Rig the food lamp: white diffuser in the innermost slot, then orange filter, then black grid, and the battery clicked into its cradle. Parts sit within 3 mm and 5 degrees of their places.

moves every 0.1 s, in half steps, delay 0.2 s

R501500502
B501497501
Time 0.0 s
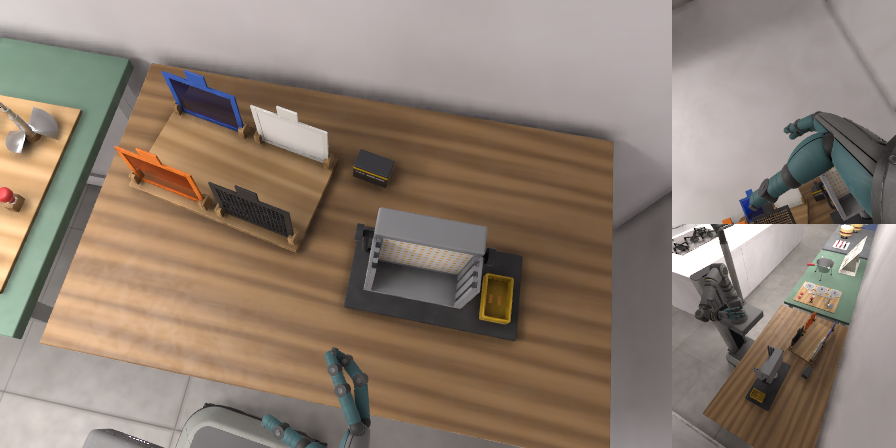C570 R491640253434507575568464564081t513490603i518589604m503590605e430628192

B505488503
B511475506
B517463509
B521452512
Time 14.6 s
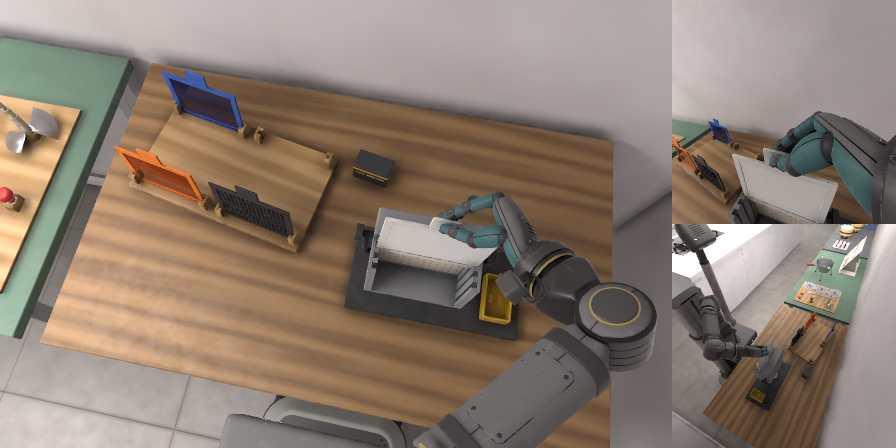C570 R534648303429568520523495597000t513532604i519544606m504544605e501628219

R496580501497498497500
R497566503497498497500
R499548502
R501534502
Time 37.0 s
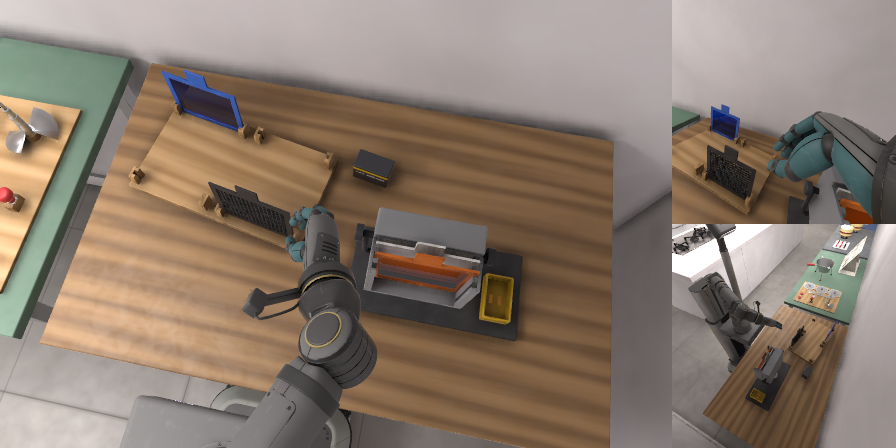C570 R484661305455583533533481593013t513526604i518552606m503552605e454630200

R464516520461486477500t500499500i500501500m500501500
R468518519463488474500t500498500i500502500m500501500
R471518516464490472500t500499500m500501500
R475516517465492470500t500499500m500502500
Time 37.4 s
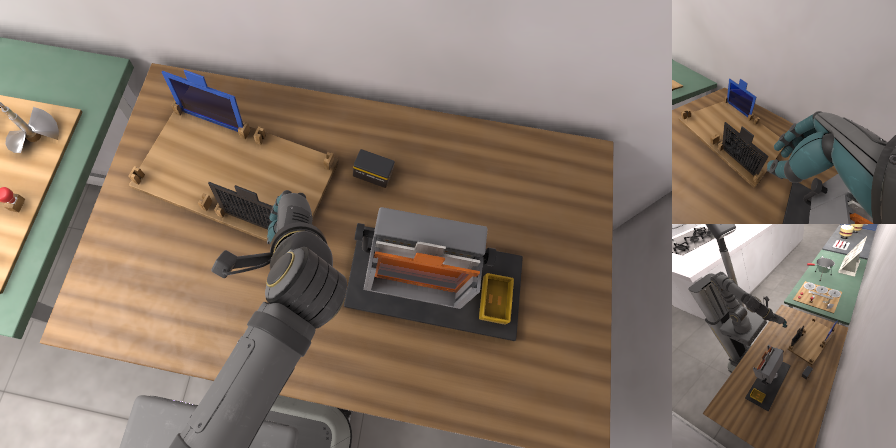C570 R478664308465593508522500597015t512525604i518553606m503553605e454628209

R478514518467494467500m500501500
R480514519468496465500t500498500i500501500m500501500
R483512521470498462500m500501500
R484510525474500461500i500502500
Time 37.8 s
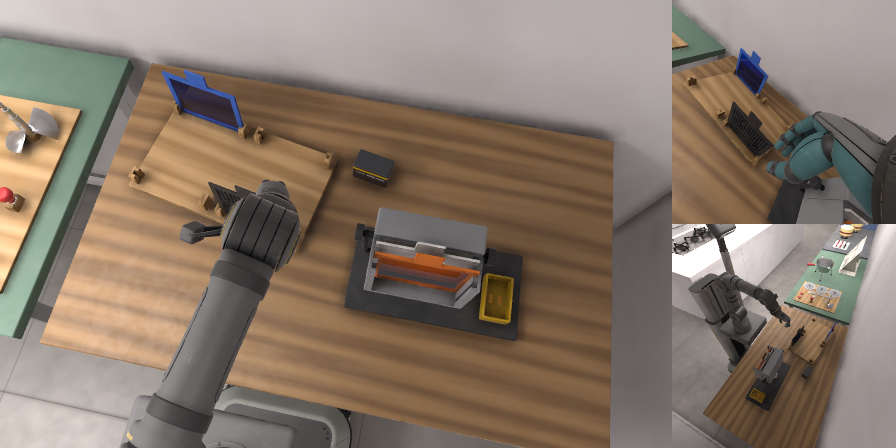C570 R473667310486598484520519596018t512524604i518555606m503555605e454627218

R483508529479502458500m500501500
R483508531483502457500t500499500m500502500
R482508535489502455500m500501500
R479508540493502454500i500501500m500501500
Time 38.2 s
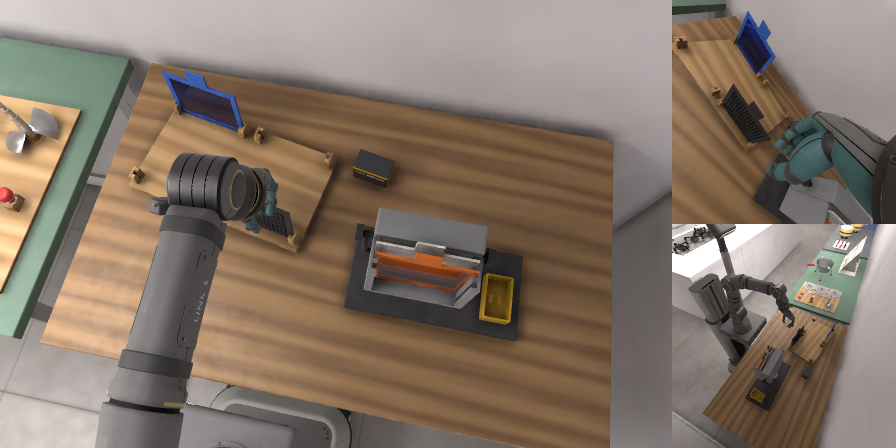C570 R471669314510595470526527593021t512523604i518557606m503556605e454627227

R475512548500502452500
R470518551507502453500t501499500
R464524554513500453500
R460530555515500455500m500501500
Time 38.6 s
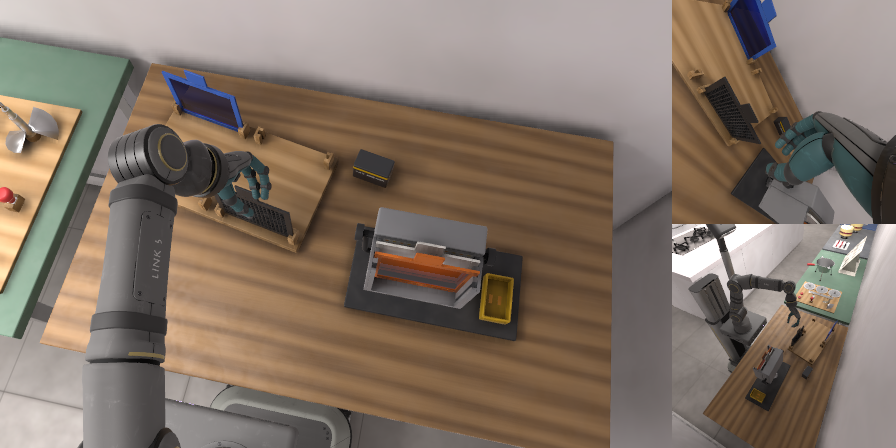C570 R468671322535588467535520592023t512522604i518557606m503557605e452629235

R458534554518500456500
R458536552519500460500
R464532544518498466500
R474524536514498476500
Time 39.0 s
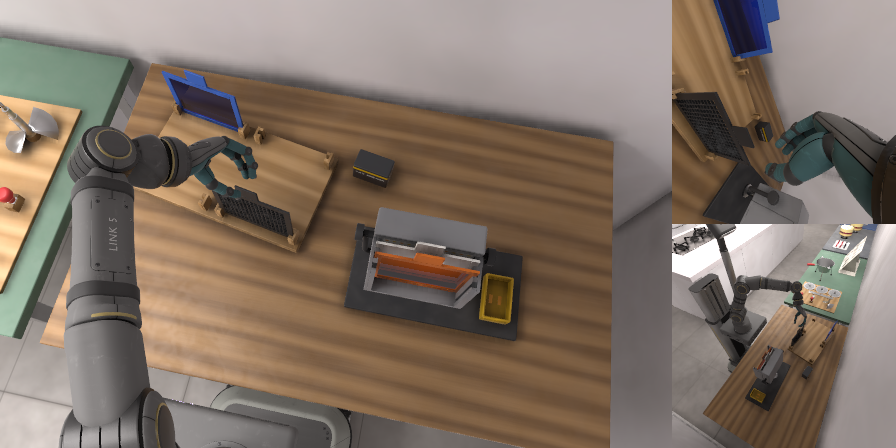C570 R462675331555580474538504593024t513521604i518557606m503558605e449631241

R487514520509498485500
hold
hold
hold
